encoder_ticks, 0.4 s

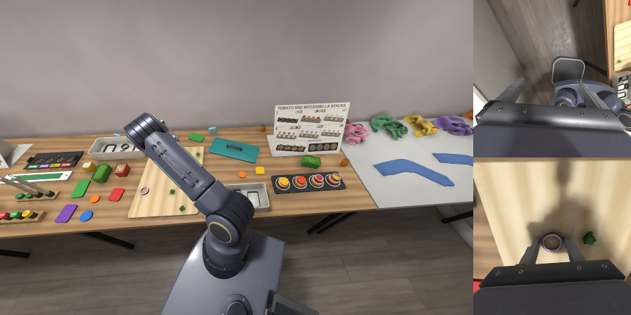R joints 9 61 -35 64 15 52 29, 557 -437 793, 0 0 -100, -89 -46 0, 52. L joints 68 -14 65 81 -8 103 -5, 335 270 1249, 0 0 -100, 0 -100 0, 110. Torso joints 517. Base. Head -70 52. Camera -2 -71 1524, 21 -58 -79, -94 -34 0
2146,2737,1648,2776,2224,2643,2374,52,2821,1893,2792,2974,1959,3221,1991,110,517,0,0,2048,1250,2639

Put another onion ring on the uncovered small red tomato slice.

2148,2742,1649,2775,2224,2642,2374,46,2821,1893,2792,2974,1959,3221,1991,110,517,0,0,2048,1251,2638
